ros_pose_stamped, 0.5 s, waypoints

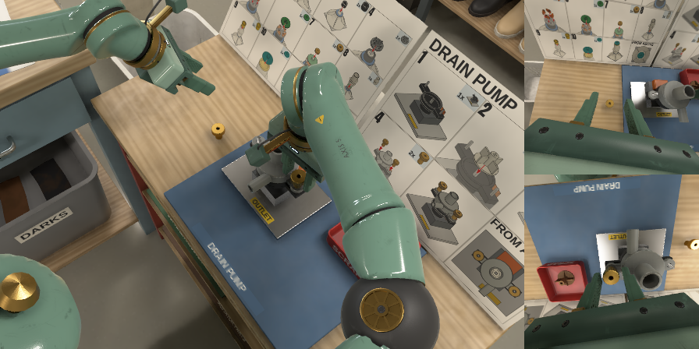R 609 6 137, 0 1 -100, 11 99 1, 36. L 638 245 181, 54 -26 -80, -43 -90 1, 46. Base. Camera 255 -184 831, 40 30 -87, 62 -78 2
right_pose: {position: {x: 0.6089, y: 0.0055, z: 0.1373}, orientation: {x: -0.054, y: -0.999, z: -0.004, w: 0.002}}
right_gripper: {position: 0.0364}
left_pose: {position: {x: 0.6379, y: 0.2452, z: 0.1805}, orientation: {x: 0.925, y: -0.207, z: 0.310, w: 0.072}}
left_gripper: {position: 0.0465}
base: {forward: 0.0000, left: 0.0000, turn_left: 0.000}

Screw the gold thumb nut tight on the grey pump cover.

right_pose: {position: {x: 0.6089, y: 0.0052, z: 0.1368}, orientation: {x: -0.058, y: -0.998, z: -0.004, w: 0.002}}
right_gripper: {position: 0.0004}
left_pose: {position: {x: 0.6378, y: 0.2452, z: 0.1806}, orientation: {x: 0.925, y: -0.207, z: 0.310, w: 0.072}}
